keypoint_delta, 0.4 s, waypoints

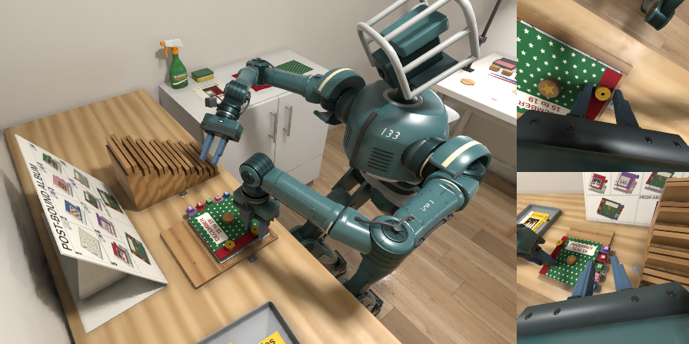R -124 603 721, -34 58 -74, -91 0 42, 28. L 8 697 549, 0 100 0, 78 0 -63, 36. Base. Camera 749, 2 67 74, 100 -2 0

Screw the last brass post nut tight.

L505472499499502501485499497 B500500500
